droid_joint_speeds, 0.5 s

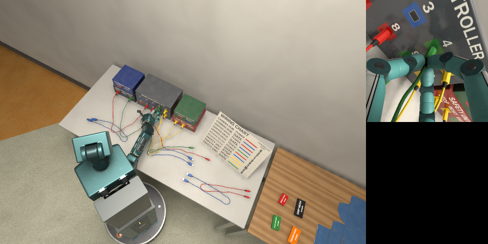R joints 62 13 92 37 -63 35, 405 -485 913, 42 -84 -34, -70 -54 47, 6, tips 0 -12 151, 9 5 150, -10 6 150. Torso joints 680. Base. Camera -364 -35 2449, 34 -33 -88, -58 -81 8

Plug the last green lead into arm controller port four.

[0.00, 0.00, 0.03, -0.01, -0.02, 0.02, 1.00, 0.000, 0.010, -0.003, -0.011, -0.005, -0.005, 0.012, -0.007, -0.004, 0.000, 0.000, 0.000, 0.000]
